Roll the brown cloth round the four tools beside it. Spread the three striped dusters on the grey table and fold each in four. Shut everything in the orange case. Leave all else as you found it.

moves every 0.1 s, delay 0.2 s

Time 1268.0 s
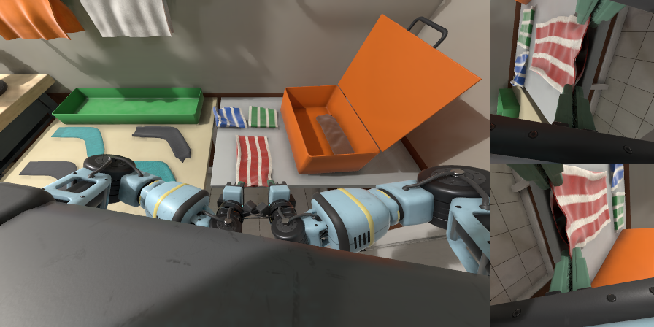C557 R521620310492558581499419558004e598566279 L497620310516558580502581441003e418583298 E509557

R500477501490500499500 L500477501490500500500e498486509
R500476501488500500500 L500476501489500500500e498485509
R500474501488500500500 L500474501488500499500e499486508
R499473500488500500500 L500473500488500500500
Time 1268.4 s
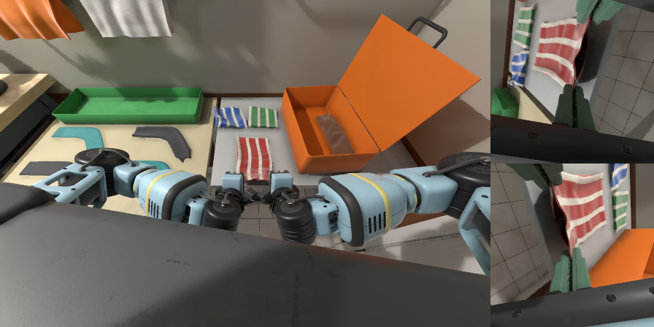C557 R521611310492568573498427569004e600557281 L497611311516568572502572431003e417578301 E509557

R500473500488500500500 L500473499488500500500
R500472500488500500500e502474503 L500472500489500499500e501479510
R500473498488500500500e501474503 L500473499490500500500e500467515
R499472498489500500500 L500472499490500500500e500460516
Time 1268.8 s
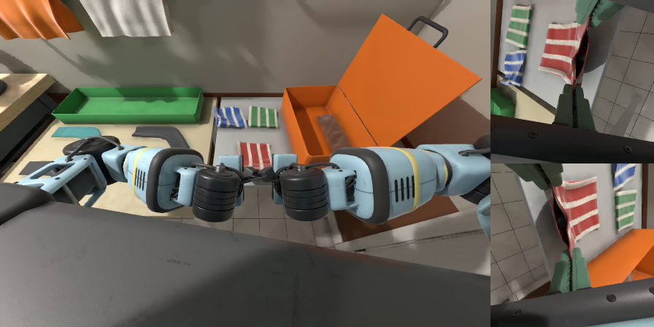C557 R521599311492580559498440580004e601547283 L497599310516579559502559419003e418571305 E509557

R500473498490500500500 L500473498490500500500e498459513
R500473497490500500500 L500472498490500500500e496458511
R500473497490500500500 L500473497490500500500e497461508
R500473497491500500500 L500474496490500500500e497465505
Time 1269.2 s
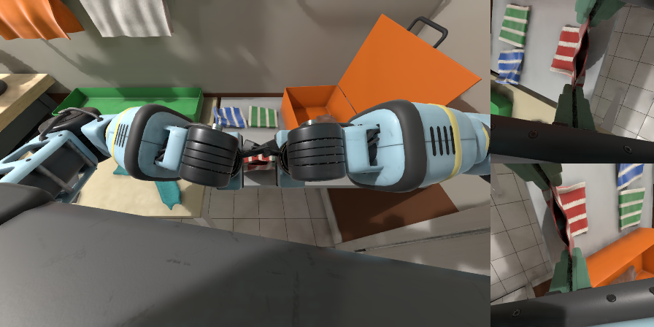C557 R521587310493588546498453588004e602538284 L497587310517587547502547412003e417553310 E509557

R500474496492500500500 L500474496492500500500e497469503
R500475495492500500500 L500474496493500500500e498475502
R500476495493499500500 L500476495493500500500e500482501
R500477495494499499500 L500477494493500500500e500481500
